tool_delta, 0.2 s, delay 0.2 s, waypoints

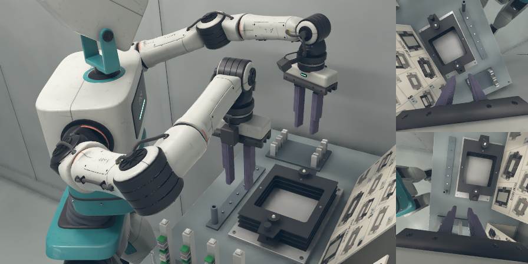R 51 639 799, 1 100 0, 85 -1 -53, 34. L 240 638 1012, 0 100 0, -63 0 77, 39. Base. Camera 828, -3 53 84, 100 6 0

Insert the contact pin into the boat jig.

R487468490501500501500 L500500499500500500500 B500500500
